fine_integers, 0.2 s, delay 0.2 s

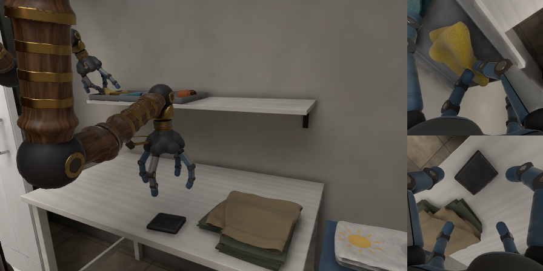R 477 -115 169, 0 0 -100, 99 13 0, 140, tips 0 -80 179, 80 0 179, 0 80 179, -80 0 179. L 842 539 438, 42 -11 -90, -91 -4 -42, 4, tips 0 9 178, 115 0 177, 2 -14 178, -116 0 177. Base. Camera -216 -629 545, 85 45 -25, 46 -89 -3
47689,-11454,16925,-20710,-23584,-2,14034,0,-8010,17921,7962,6,17900,2,7984,17890,-7955,-21,17905,84237,53906,43801,-20376,20147,-5679,358,0,921,17791,11543,-4,17709,157,-1396,17839,-11573,-6,17656,0,0,0

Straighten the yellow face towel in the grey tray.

47691,-11459,16924,-20708,-23582,-12,14043,0,-7991,17923,7983,-34,17900,2,7994,17922,-7933,-13,17903,83999,54081,42154,-20775,20356,-5467,0,0,440,17527,11487,-4,17699,14,-471,17322,-11576,-6,17703,5,-15,-1
